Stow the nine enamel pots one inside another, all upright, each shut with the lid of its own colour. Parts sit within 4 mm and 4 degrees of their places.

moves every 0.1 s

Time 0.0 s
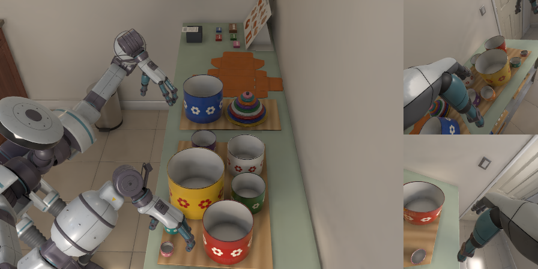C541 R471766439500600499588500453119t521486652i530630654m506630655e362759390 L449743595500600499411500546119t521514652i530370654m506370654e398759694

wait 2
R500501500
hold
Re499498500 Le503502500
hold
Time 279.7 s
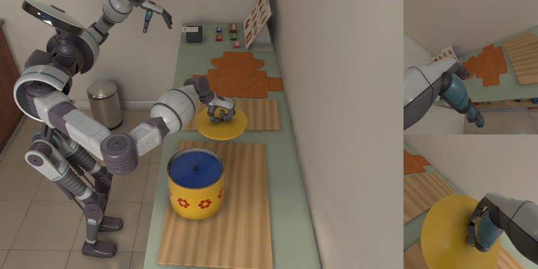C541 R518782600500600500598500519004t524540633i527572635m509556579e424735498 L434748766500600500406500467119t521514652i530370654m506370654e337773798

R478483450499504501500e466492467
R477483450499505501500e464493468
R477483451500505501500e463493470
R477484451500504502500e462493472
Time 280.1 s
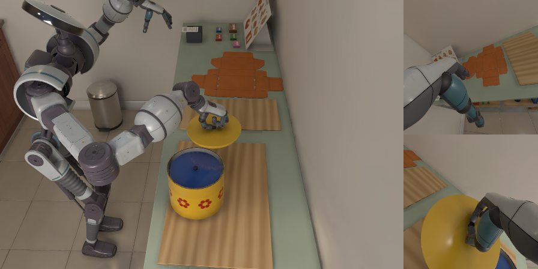C541 R508775577500600499599500512004t524540633i527572635m509556579e409732485 L434748766500600500406500467119t521514652i530370654m506370654e337774798

R477485450500504502500e460494473
R477486451500504501500e458494474
R478491452499504501500
R480493455499504501500
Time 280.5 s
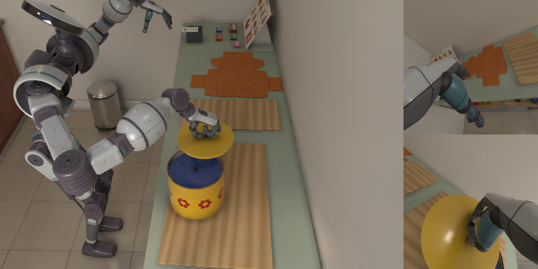C541 R500771559499600500600501507004t524540633i527572635m509556579e392731474 L434748766500600500406500467119t521514652i530370654m506370654e337773798

R482499460500504501500
R484503465500503501500
R486508471500502500500
R489514476500502500500t503513494i501489494
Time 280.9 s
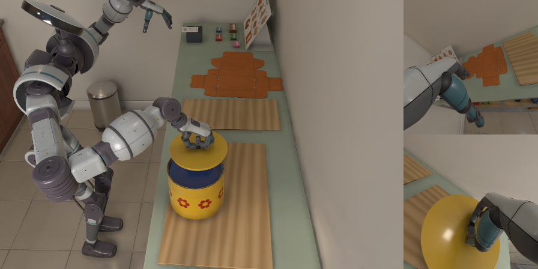C541 R492771542498600499600502502004t524540633i527572635m509556579e379732468 L434748766500600500406500467119t521514652i530370654m506370654e337773798

R491521481499502501500
R494523486499502501500
R496523493e490502496
R498518497
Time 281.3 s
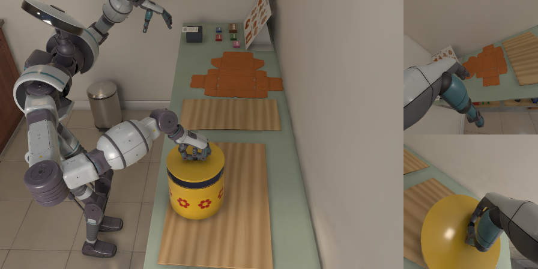C541 R489781536498600499600502500004t525540633i527572635m509556579e373734466 L434748766500600500406500467119t521514652i530370654m506370654e337773798

R499509499
R500502500
hold
hold
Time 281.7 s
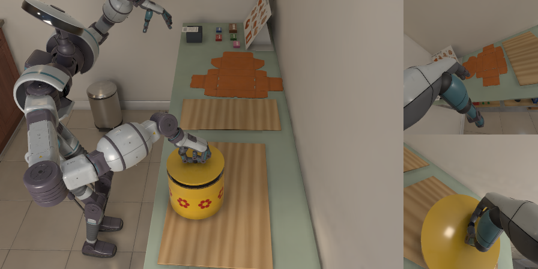C541 R489783535498600499600502500004t525540633i527572635m509556579e373734465 L434748766500600500406500467119t521514652i530370654m506370654e337773798

hold
R500503499501500501500
R500506499
R500509499
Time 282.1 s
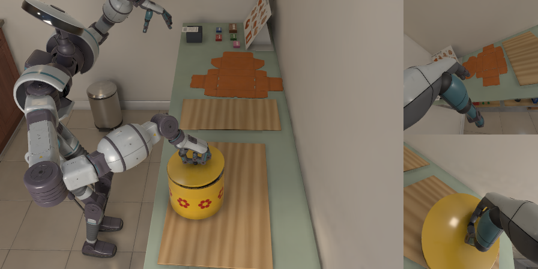C541 R489785535497600499600503500003t525541633i527572636m509556579e373734465 L434748766500600500406500467119t521514652i530370654m506370654e337773798

R500508500
R499509500
R499508500
R499505500
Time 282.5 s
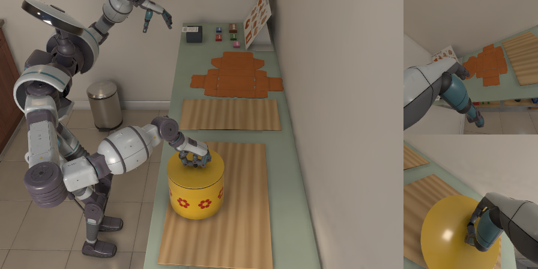C541 R489788535497600499600503500003t525541633i527572635m509556579e372735465 L434748766500600500406500467119t521514652i530370654m506370654e337773798

R500503500
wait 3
Rt501506497i501494497
R500501500t501500500i500499500
R500494500t500499500i500501500
R499484500t500499500
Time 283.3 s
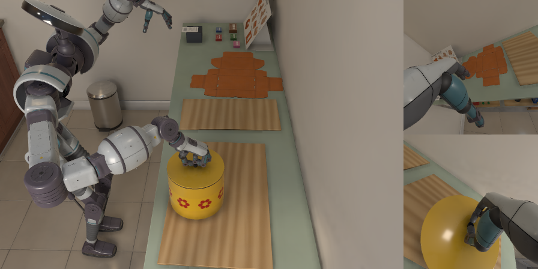C541 R489788535497600500600503500004t526540633i527573636m509556579e372735465 L434748766500600500406500467119t521514652i530370654m506370654e337773798

R497471500t500499500i500502500
R493465500t499497500i499505500m500499505
R486466500t499493501i499508500m500500507
R477472500t499491501i499510500m499500507
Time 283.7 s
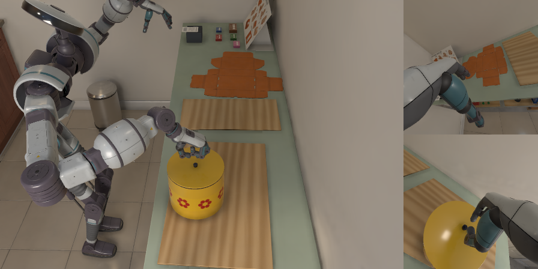C541 R486775535497600500600503500009t525537633i526578635m509555583e371733465 L434748766500600500406500467119t521514652i530370654m506370654e337773798

R467479500t499490500i498511500m499500507e476491494
R459485500500500501500t499489502i499511500m500499506
R456489501t499491503i499509501m500499505
R458493501t499495502m500499503
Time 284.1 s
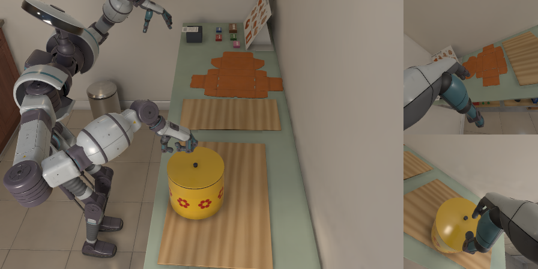C541 R473768535497600499600503500026t524525635i525590636m509555590e358730462 L434748766500600500406500467119t521514652i530370654m506370654e337773798

R463495500t500499500
R468496500
R473497500
R478498501
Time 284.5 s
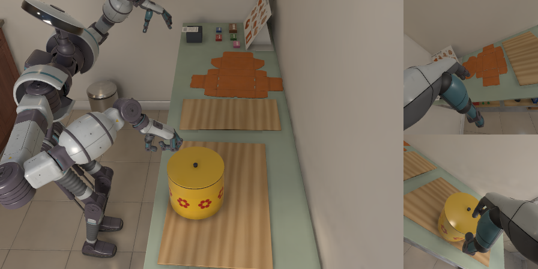C541 R457766535497600499600503500030t524523635i524593636m508554592e346730460 L434748766500600500406500467119t521514652i530370654m506370654e337773798

R483498500
R488499500
hold
R499500500
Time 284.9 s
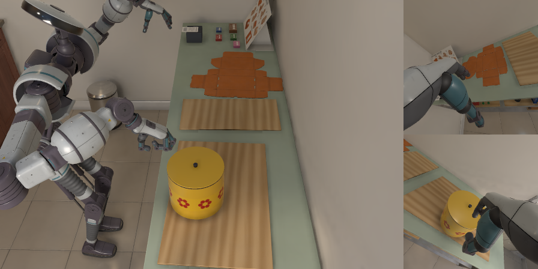C541 R452765535497600499600503500030t524523635i524593636m508554592e342730460 L434748766500600500406500467119t521514652i530370654m506370654e337773798

hold
hold
hold
hold
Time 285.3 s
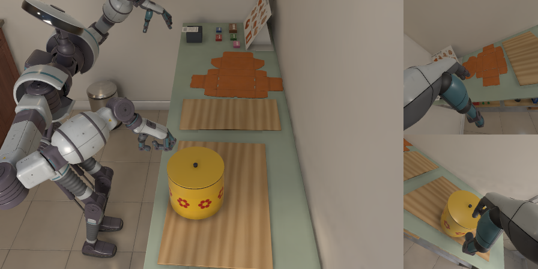C541 R452765535496600499600504500030t524523635i524593636m508554592e342730460 L434748766500600500406500467119t521514652i530370654m506370654e337773798

hold
hold
hold
hold
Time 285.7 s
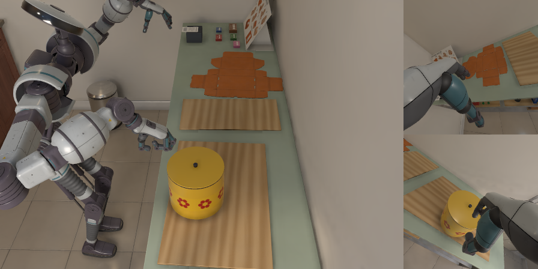C541 R452765535496600499600504500030t524523635i524593636m508554592e342730460 L434748766500600500406500467119t521514652i530370654m506370654e337773798

hold
hold
hold
hold
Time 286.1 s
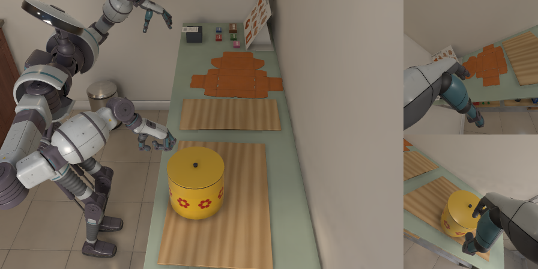C541 R452765535496600499600504500030t524523635i524593636m508554592e342730460 L434748766500600500406500467119t521514652i530370654m506370654e337773798

done
